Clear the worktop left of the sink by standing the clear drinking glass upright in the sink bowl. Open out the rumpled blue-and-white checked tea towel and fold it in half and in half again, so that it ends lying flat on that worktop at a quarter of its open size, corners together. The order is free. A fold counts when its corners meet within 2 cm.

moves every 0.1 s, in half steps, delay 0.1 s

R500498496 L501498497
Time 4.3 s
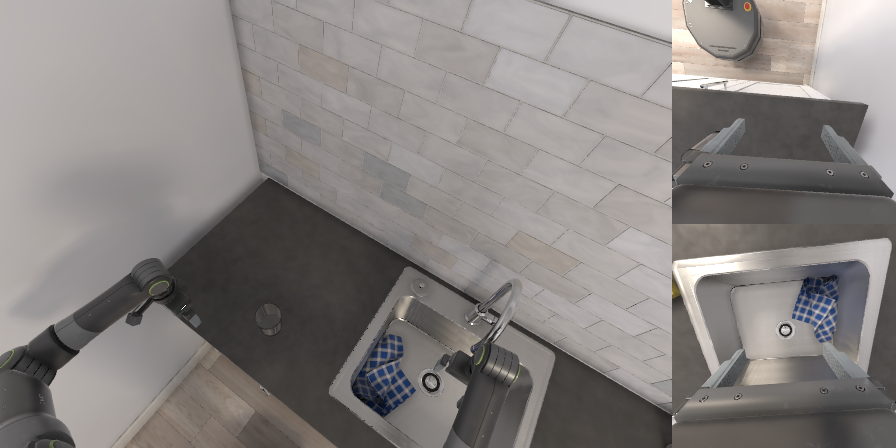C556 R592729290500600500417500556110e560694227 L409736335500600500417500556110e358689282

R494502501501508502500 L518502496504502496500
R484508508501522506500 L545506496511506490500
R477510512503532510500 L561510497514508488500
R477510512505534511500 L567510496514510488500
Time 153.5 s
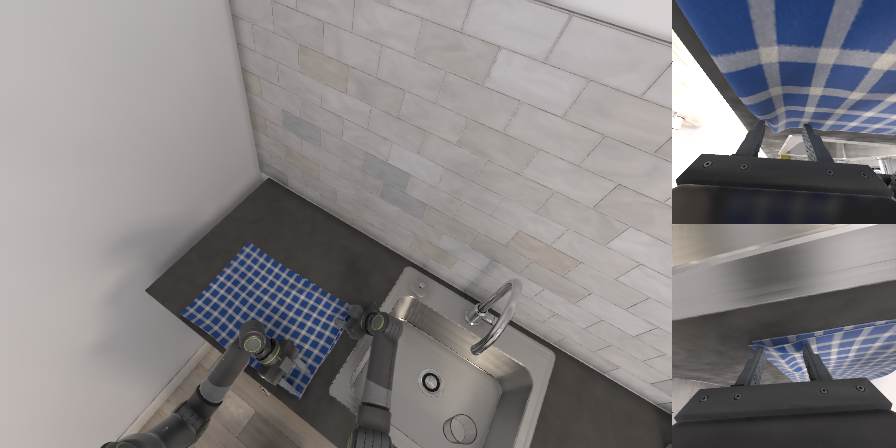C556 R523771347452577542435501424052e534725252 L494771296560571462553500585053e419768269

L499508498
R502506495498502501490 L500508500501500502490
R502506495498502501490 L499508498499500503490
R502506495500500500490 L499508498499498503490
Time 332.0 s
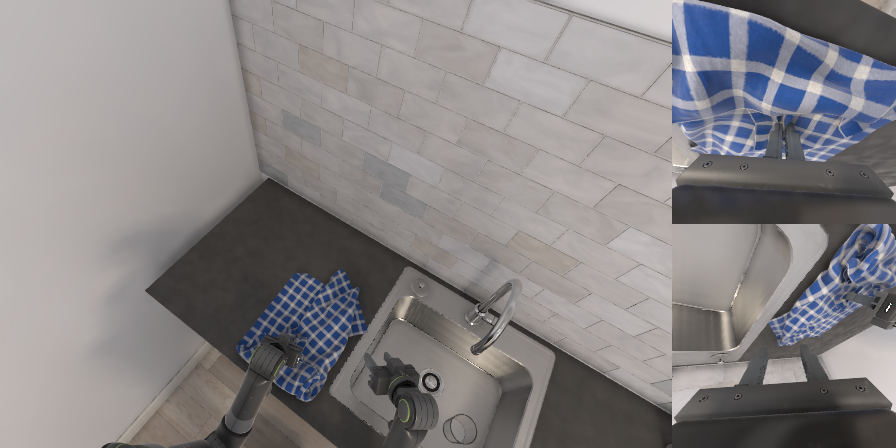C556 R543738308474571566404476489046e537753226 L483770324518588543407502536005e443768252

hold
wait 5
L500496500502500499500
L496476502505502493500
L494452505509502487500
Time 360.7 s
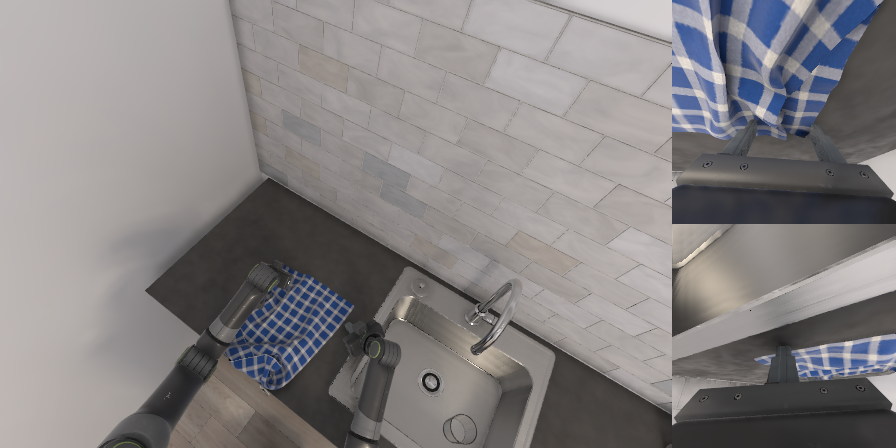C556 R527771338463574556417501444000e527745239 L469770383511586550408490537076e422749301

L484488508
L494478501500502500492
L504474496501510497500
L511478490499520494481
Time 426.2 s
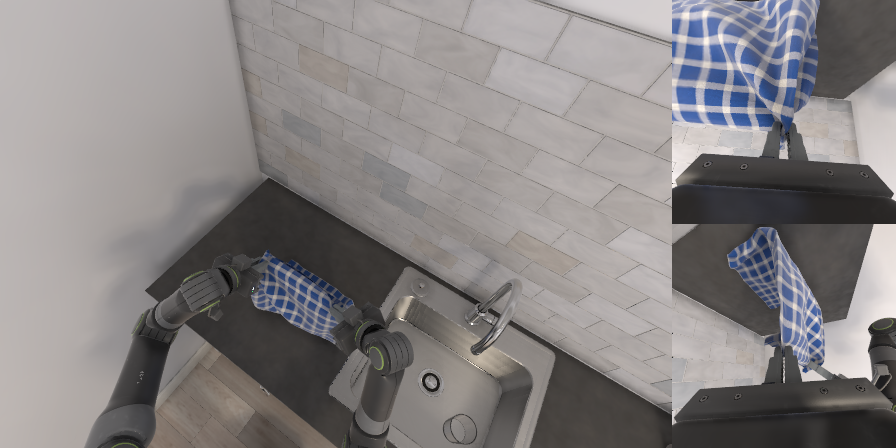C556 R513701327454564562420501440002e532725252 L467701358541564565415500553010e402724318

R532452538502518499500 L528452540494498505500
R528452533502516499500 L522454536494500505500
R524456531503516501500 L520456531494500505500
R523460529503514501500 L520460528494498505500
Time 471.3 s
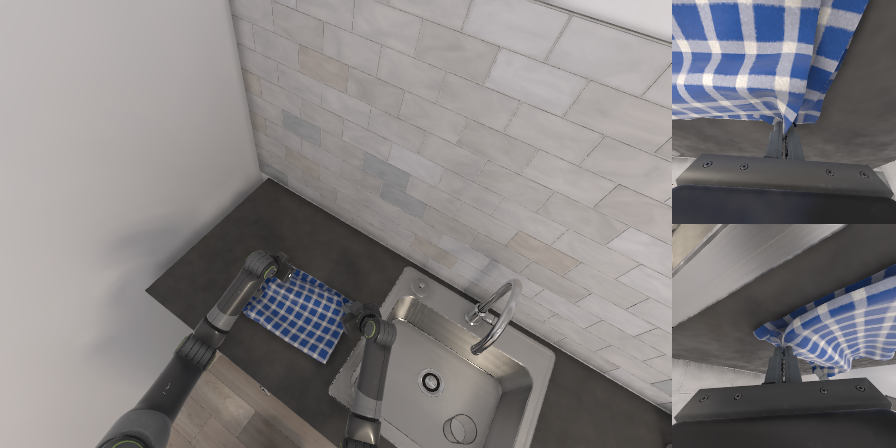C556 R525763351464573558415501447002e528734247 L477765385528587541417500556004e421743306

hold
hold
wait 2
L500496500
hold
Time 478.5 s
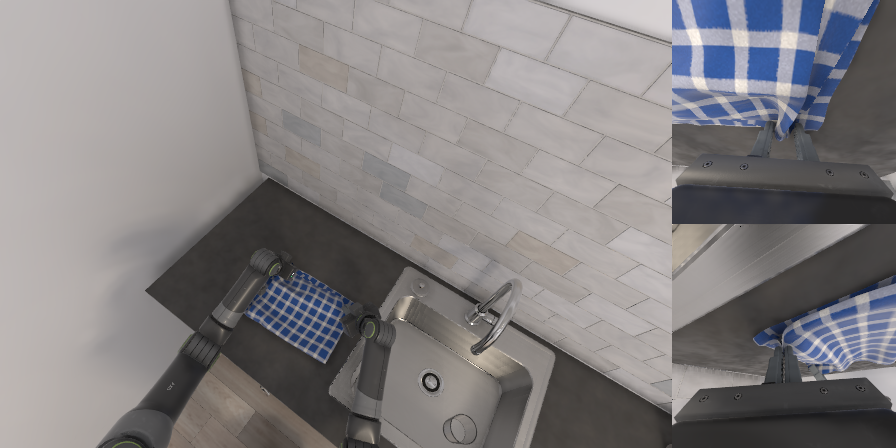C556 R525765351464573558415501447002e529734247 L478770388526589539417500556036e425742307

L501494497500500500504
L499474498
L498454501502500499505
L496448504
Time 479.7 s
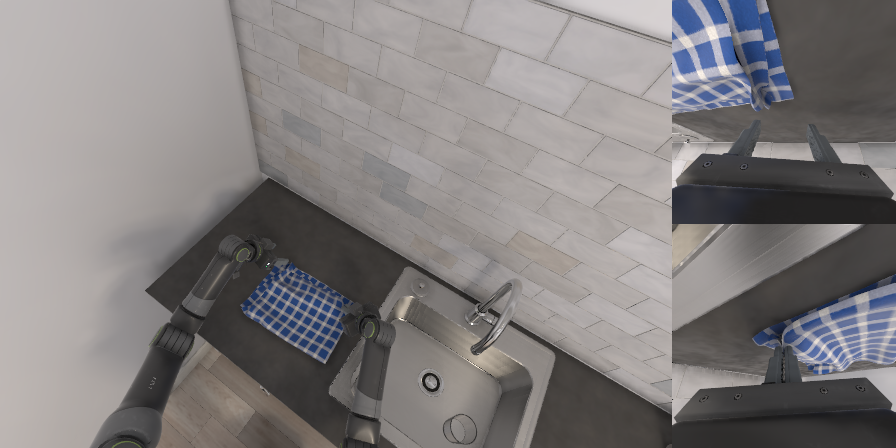C556 R525765351464573558415501447002e529734247 L469757394551577539439501579069e408736311

L476506505509530482503
L478508504508530480500
L479510503508530480500
L479512503508530480500
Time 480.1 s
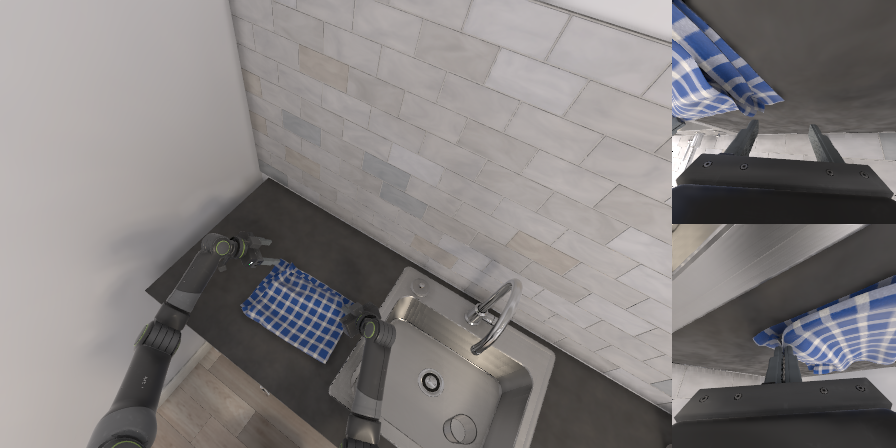C556 R525765351464573558415501447002e529734247 L463759396571565528462502592072e399733312

L479510503508530480505
L480510501506528481500
L482510500507526483500
L490504498505518488500
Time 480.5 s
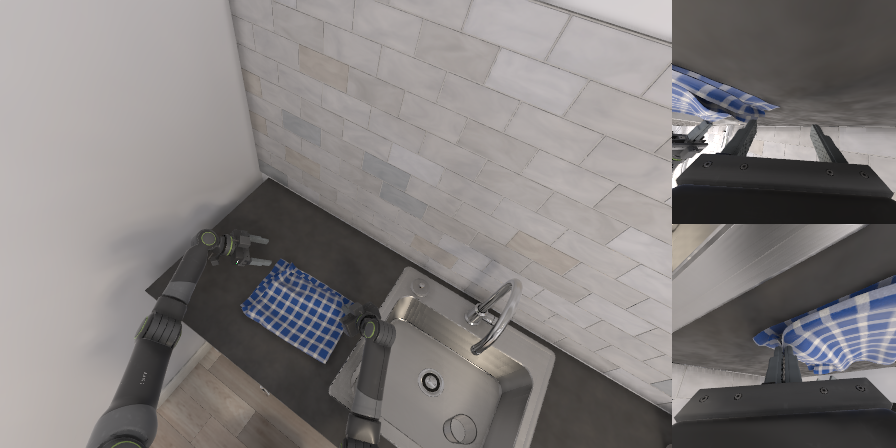C556 R525765351464573558415501447002e529734247 L459762398583554516480502598077e401728315

hold
hold
L498498492
hold
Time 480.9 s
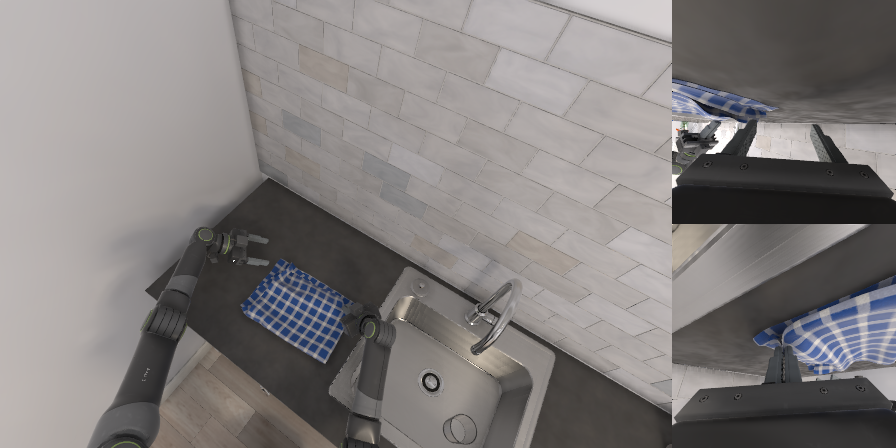C556 R525765351464573558415501447002e529734247 L458762398586550512486501599077e405724318

hold
L501496493502500499500
L501496488
hold
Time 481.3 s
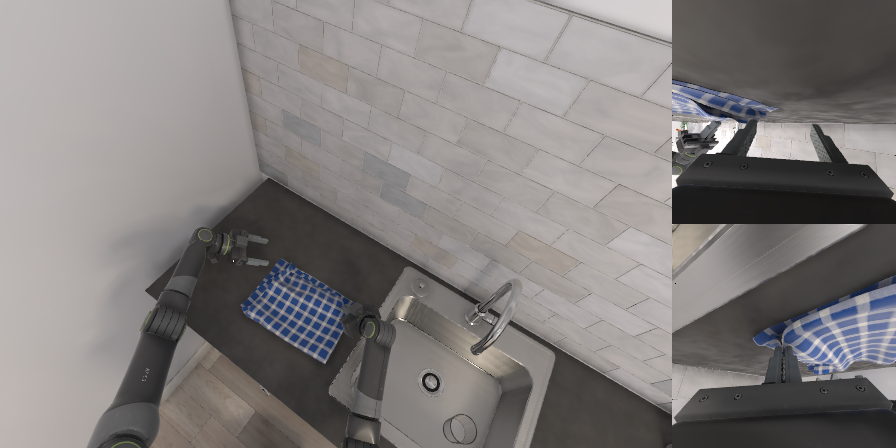C556 R525766351464573558415501447002e529734247 L458763398586550512486500599077e405724318

hold
hold
L502496495499500503493
L509496496499500516500
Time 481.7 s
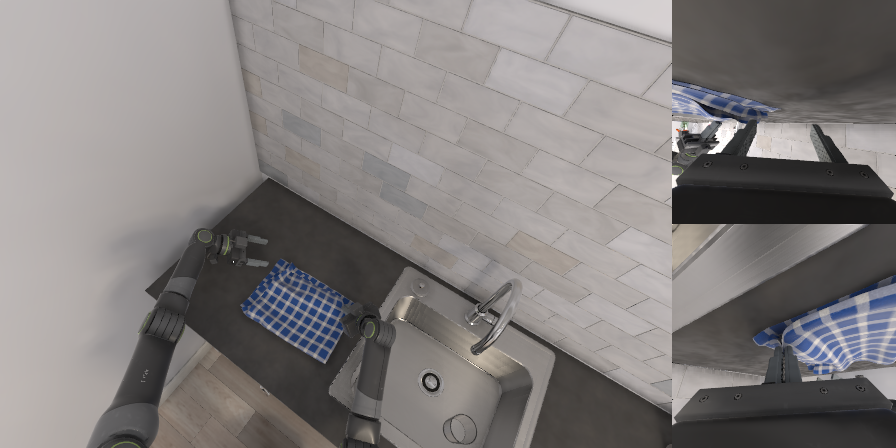C556 R525765351464573558415501447002e529734247 L458763397586550512486500599077e404725317

L516496497499500530486
L518496496499500534500
L518496496500502536491
L517496498500502536500
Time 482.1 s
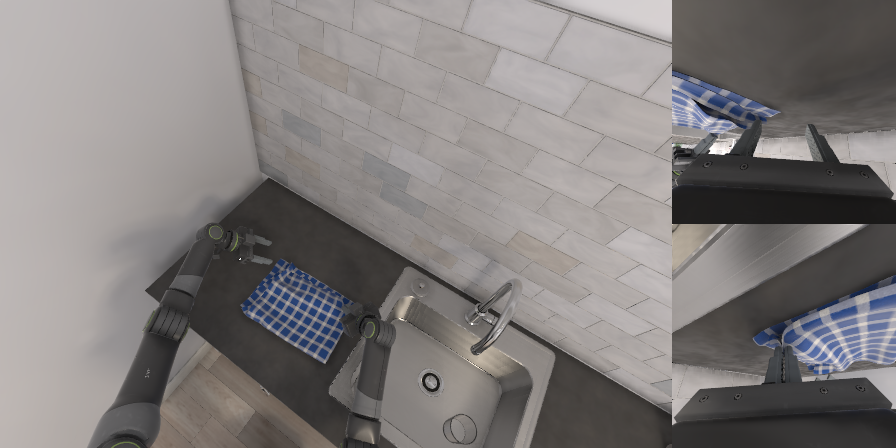C556 R525765351464573558415501447002e529734247 L461763398573567511486499599056e406724318

L517494498500500536493
L516496497500500536500
L514494497499500534493
L514494497499500534500
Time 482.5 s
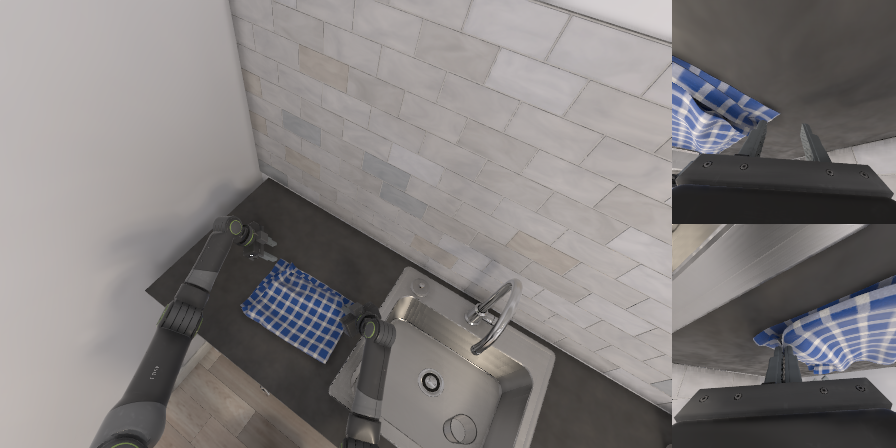C556 R525765351464573558415501447002e529734247 L464763398552585510488496599042e415721321

L514496497500500536495
L513500496500500531500
L513506494501500524500
L508516494500500513500
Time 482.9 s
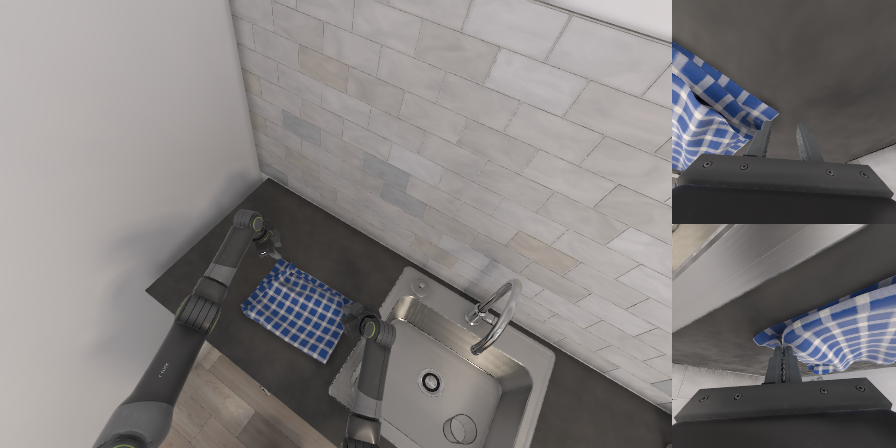C556 R525765351464573558415501447002e529734247 L468763399530595509489494599036e427715323

L505522493500500504500
L507524492
L505524493
L504516494
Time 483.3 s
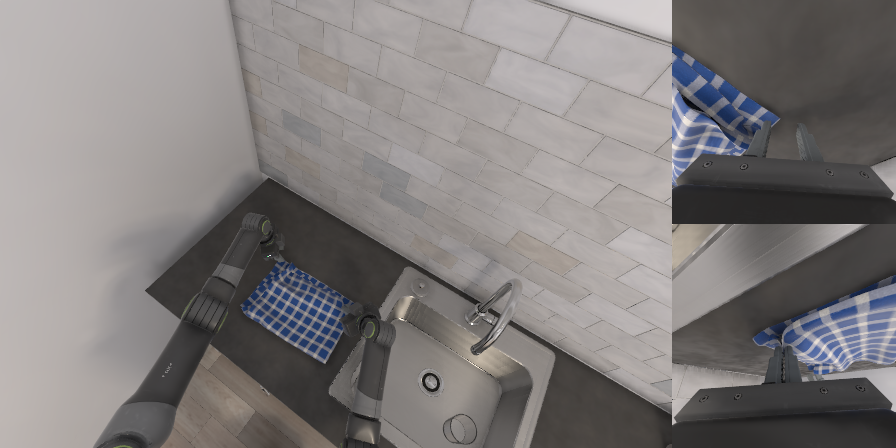C556 R525765351464573558415501447002e529734247 L469768399527596509489494599036e432713323

L500510491
L500506491
L499504489
L496502487
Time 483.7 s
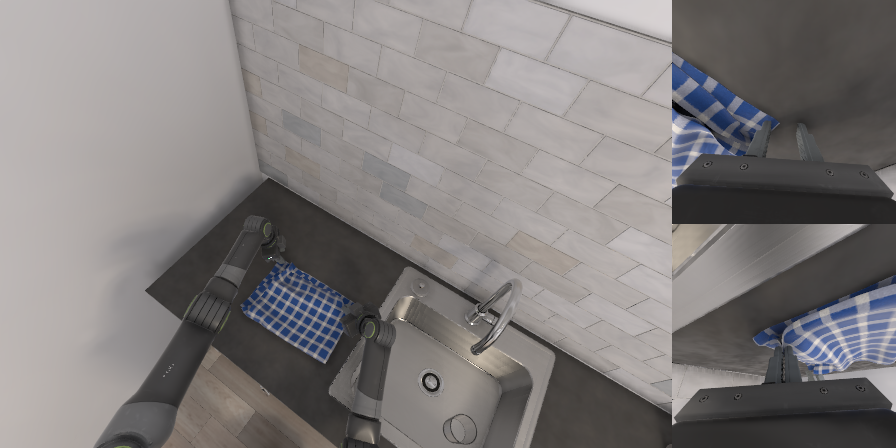C556 R525765351464573558415501447002e529734247 L470771399527596509489493599036e434712323

L492502479
L488502477
L489502478
L490502480
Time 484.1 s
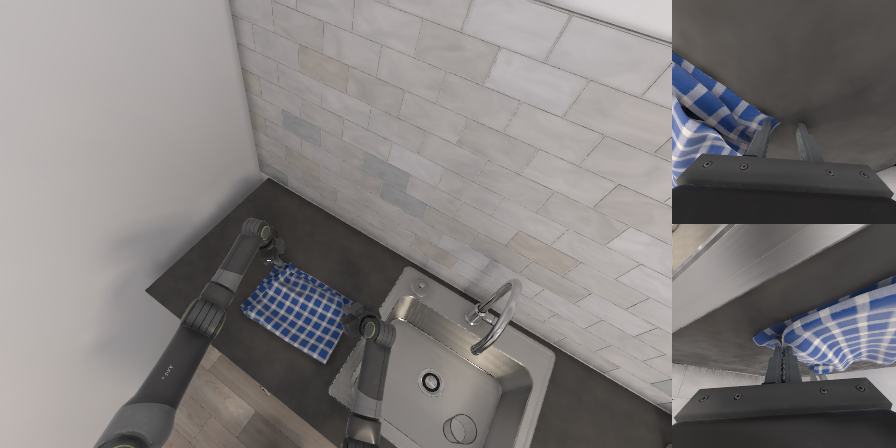C556 R525765351464573558415501447002e529734247 L469771397527596510489493599036e430718322

L489502478
L489502478
L490502480
hold
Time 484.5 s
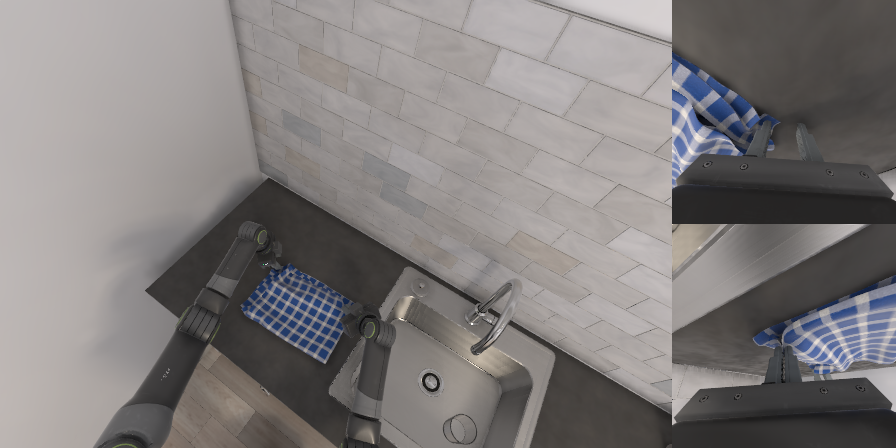C556 R525765351464573558415501447002e529734247 L467771393527596510489493599036e426723319

hold
hold
L496486493500500500503
L494472492500502500504
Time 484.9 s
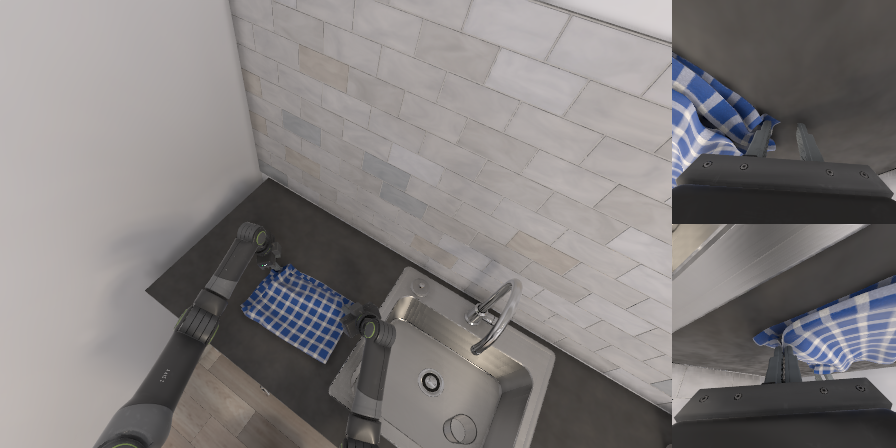C556 R525765351464573558415501447002e529734247 L467771393527596509489493599036e425725319

L490470489500512500500
L487478482497522499506
L484488477495528498500
L485492474495530498500
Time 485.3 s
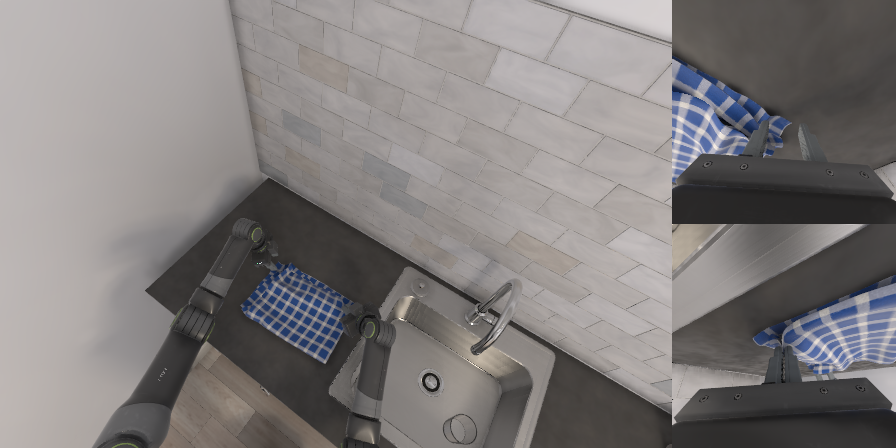C556 R525765351464573558415501447002e529734247 L464766391528596505501495600042e422724319

L485494474495530498500
L485492474495530498504
L483492475495530498500
L484492477496528497500
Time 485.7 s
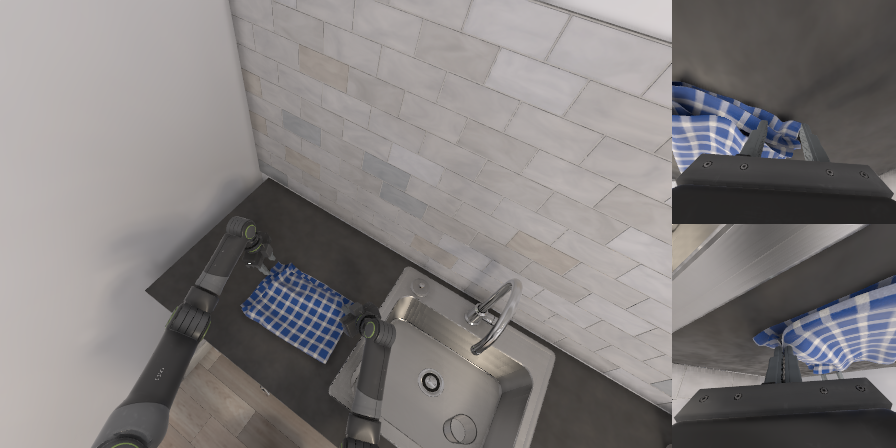C556 R525765351464573558415501447002e529734247 L461765386529595494524499597046e420723320

L492494484497516499500
hold
L502498495500500500500
hold
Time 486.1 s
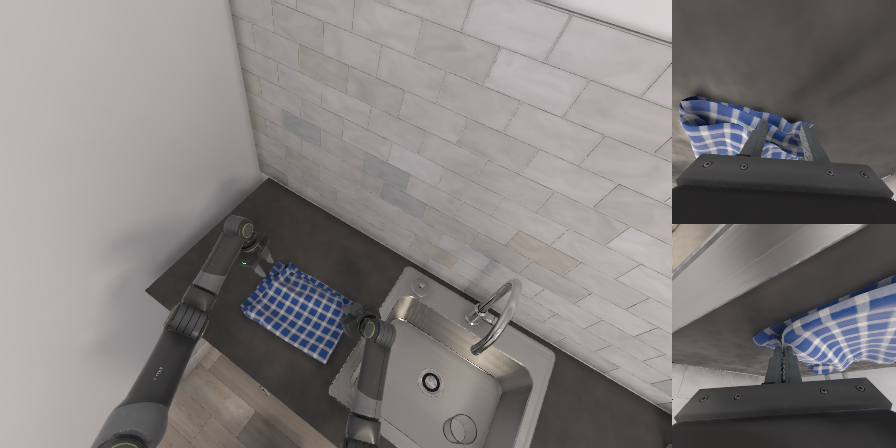C556 R525765351464573558415501447002e529734247 L459765384529595489534500594046e419723320

L500498496501502502500
L505502497504510507500
L511506499506520513497
L512510501507526514500
L510510502507524514500
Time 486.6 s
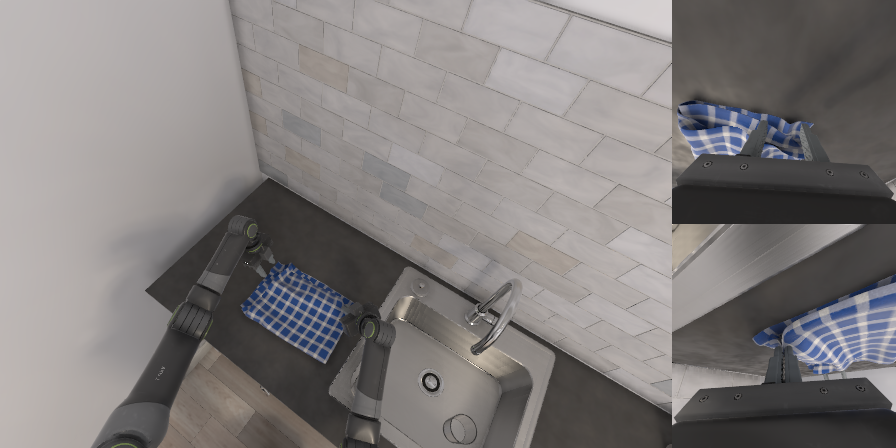C556 R525765351464573558415501447002e529734247 L460767384522597489544500590046e425721321

L506512499505516511500
L503514496
L502516495503502501500
L500514496
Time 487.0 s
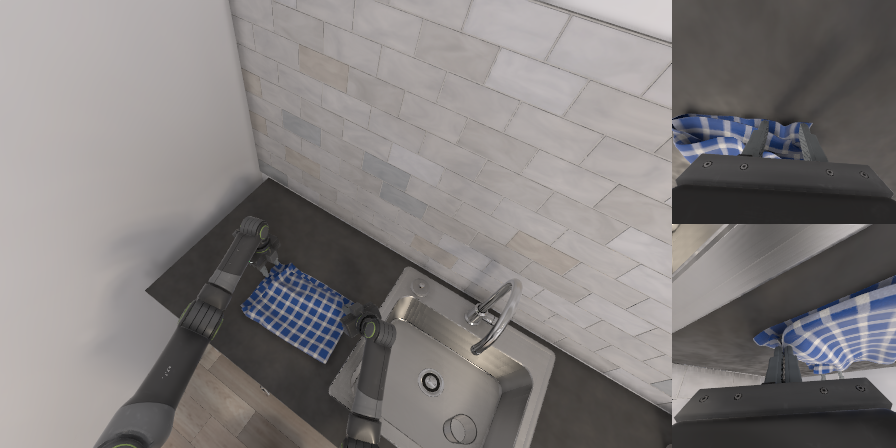C556 R525765351464573558415501447002e529734247 L462770385515598490553501585043e428720321

L500506496
hold
L499498494500498500487
L499498494
